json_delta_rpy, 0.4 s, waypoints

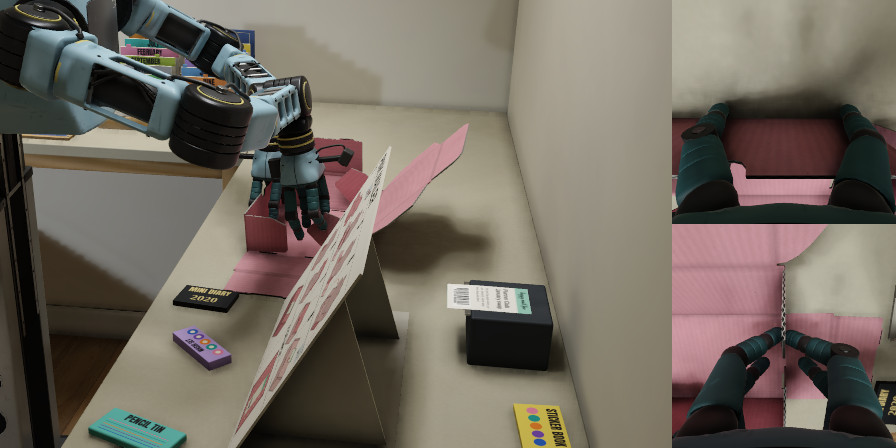R 452 -45 65, 20 -4 -98, -21 -98 -1, 0, tips 19 -6 132, 19 7 125, -19 24 131, -19 -25 131. L 376 123 14, 2 0 -100, 22 98 1, 112, tips 19 66 131, 19 -66 131, -19 -67 131, -19 66 131. Base. Camera 451 -1452 655, 3 92 -39, 100 -2 3

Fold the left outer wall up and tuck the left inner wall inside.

{"right": {"position": {"x": -33.4, "y": 8.2, "z": -34.7}, "rotation": {"roll": -0.2, "pitch": 0.4, "yaw": -0.1}, "thumb": {"thumb_x": -1.6, "thumb_y": -0.7, "thumb_z": -2.2}, "index": {"index_x": 0.0, "index_y": -14.2, "index_z": -8.4}, "middle": {"middle_x": 0.0, "middle_y": -0.4, "middle_z": -0.4}, "ring": {"ring_x": 0.0, "ring_y": 0.1, "ring_z": 0.1}}, "left": {"position": {"x": -0.1, "y": 0.4, "z": -6.7}, "rotation": {"roll": 1.0, "pitch": 0.9, "yaw": 0.2}, "thumb": {"thumb_x": 0.0, "thumb_y": -0.8, "thumb_z": -0.4}, "index": {"index_x": 0.0, "index_y": -0.3, "index_z": -0.3}, "middle": {"middle_x": 0.0, "middle_y": 8.0, "middle_z": 3.0}, "ring": {"ring_x": 0.0, "ring_y": -6.1, "ring_z": 2.8}}, "base": {"forward": 0.0, "left": -0.1, "turn_left": 0.0}}
